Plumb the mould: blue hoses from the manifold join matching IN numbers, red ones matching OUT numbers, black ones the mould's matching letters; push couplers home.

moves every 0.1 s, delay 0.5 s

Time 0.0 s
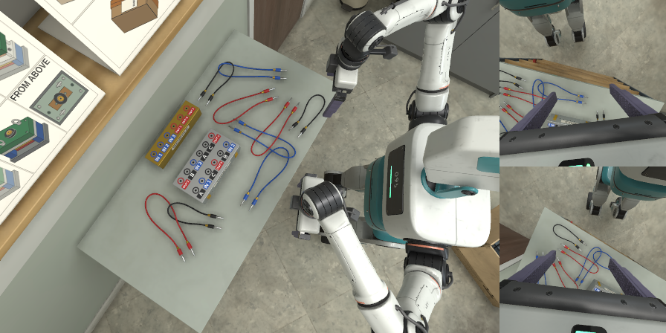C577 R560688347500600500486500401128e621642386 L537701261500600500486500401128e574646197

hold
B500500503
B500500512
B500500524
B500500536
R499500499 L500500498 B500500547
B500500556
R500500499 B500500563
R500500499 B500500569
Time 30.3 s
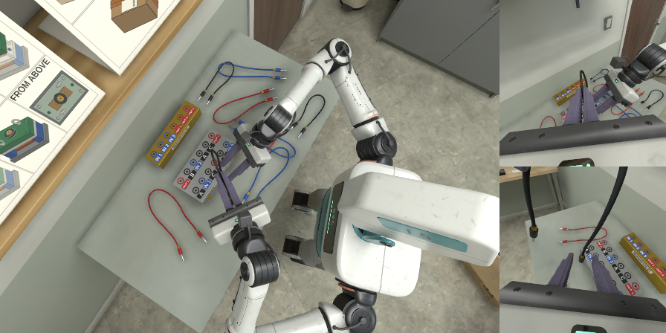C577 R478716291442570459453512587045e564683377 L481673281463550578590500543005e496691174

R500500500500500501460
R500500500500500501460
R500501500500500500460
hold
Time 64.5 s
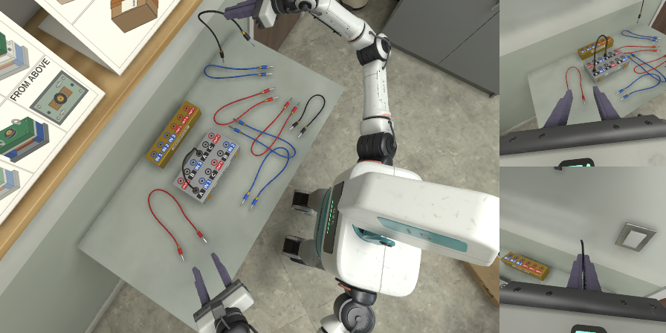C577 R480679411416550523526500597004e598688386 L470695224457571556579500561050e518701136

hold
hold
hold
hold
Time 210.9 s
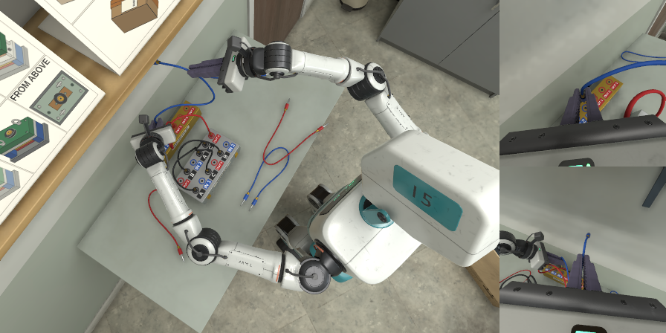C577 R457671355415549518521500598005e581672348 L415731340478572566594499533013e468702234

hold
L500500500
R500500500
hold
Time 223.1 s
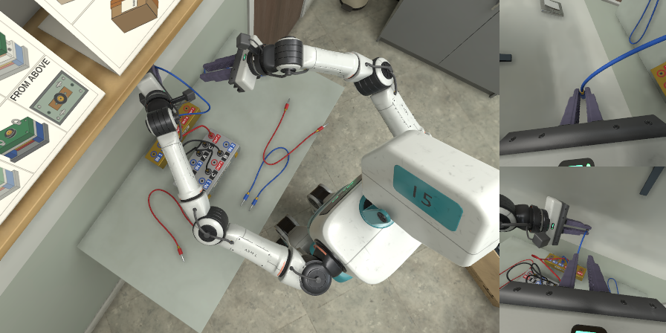C577 R467671354420557518522500597022e586669351 L424683367467541585530590468013e474687248

R514526520 L504500485503491491500
R519533525500499499500 L505500482503489489500
R521536527499498499500 L506501480504488488500
R522538528499498499500 L507501479504487487500
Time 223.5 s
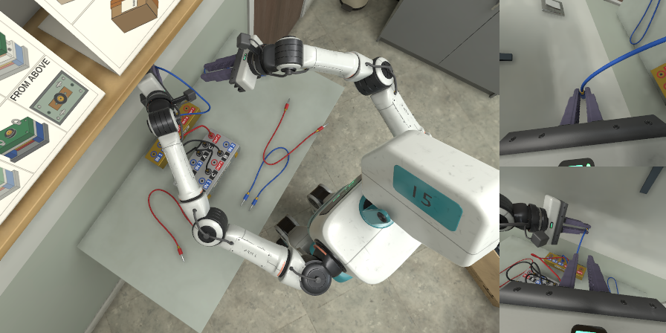C577 R468672355420558518522500597023e586670351 L424683367466541585532590470013e474688248

R521538529 L507501479504487486500e496497484
R521538529500499499500 L507500479504487487500
R522538528500498499500 L506501478504487487500
R522538528500498499500 L507501478504487487500
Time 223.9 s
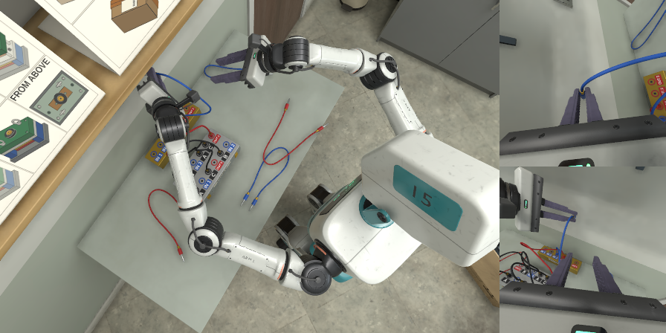C577 R475684364420558517521500598050e594677360 L426683360460542582548586479013e471688241

R522538529 L507501479504488487500
R521538529500499499500 L507501479504487487500
R521539529500498499500 L507501479504487487500
R522539529499499499500 L507501478504487487500
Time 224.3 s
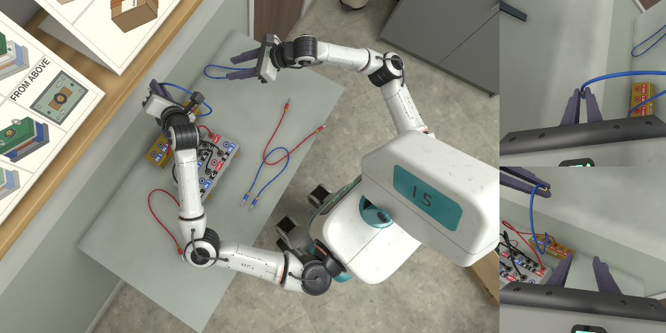C577 R484701377420559515519500598050e606689369 L429683351453545576566575496013e469688234

R522538529499499499500e521515502 L507501478504487487500
R521537528500499499500 L508501478504487487500
R521537528500499499500 L508501478504487487500
R520535526500499499500 L507501479504487487500
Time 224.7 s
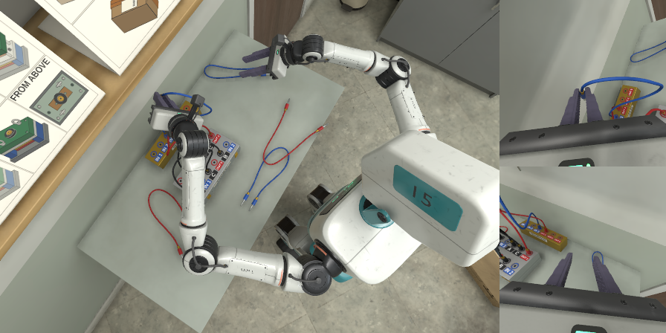C577 R493718390421560513516500599050e617699374 L433684341447550569578561515013e469688230

R517529522500499499500 L508502479504487487500
R512520516 L508503478504487487500
R507512509 L508504478504487487500
R503505504 L508510478504487487500
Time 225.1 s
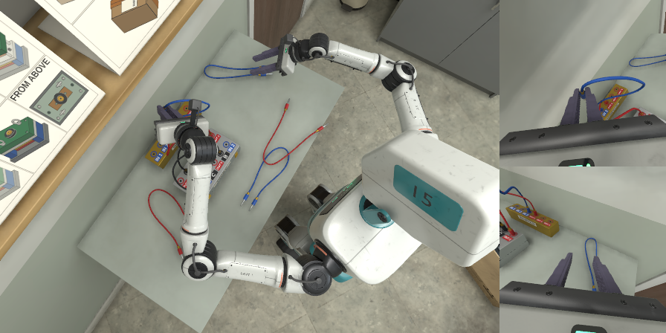C577 R503735402421561512515500599050e626707375 L436684331445556562583543535013e468687226

L508519479504488487500
R500500500 L507530481504489488500
L506538484503490490500
L505545488502492493500
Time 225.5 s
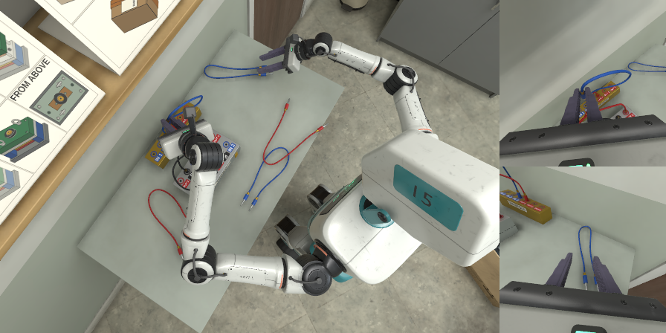C577 R509746411422561510513500599050e631712374 L439685322445562555581524554013e468686224

L504548492501495495500
L502549497
L500549499e500516484
L500546500
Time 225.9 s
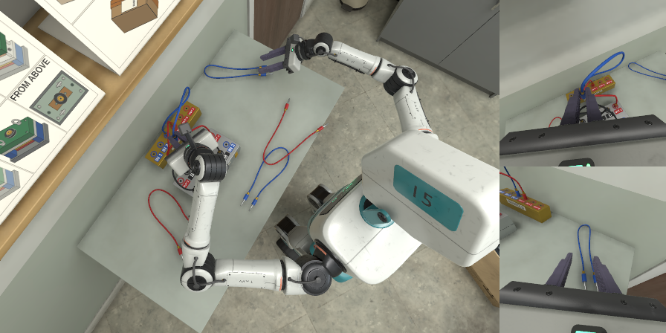C577 R510747412422561511513500599050e631713374 L443695313447569550572506569013e467689219

L500541500
L500536500
L500530500
L501521501
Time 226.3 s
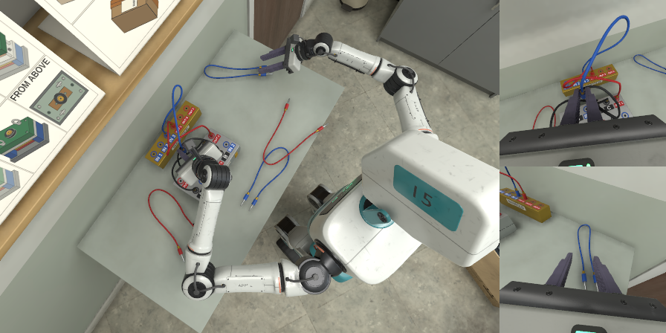C577 R510747412422561511513500599050e631713374 L444716310448571547568501574013e467699212

L500513501
L500507500
hold
hold
